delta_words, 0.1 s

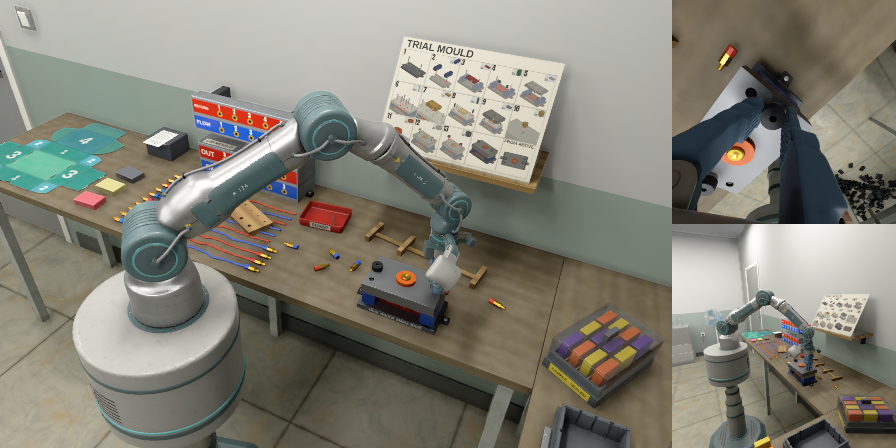R 276 940 994, 0 100 -9, -1 -9 -100, 27. Camera 1059, 1 60 80, 100 -2 0

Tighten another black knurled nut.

R left 5 down 1 away 1 cw 25 close 9
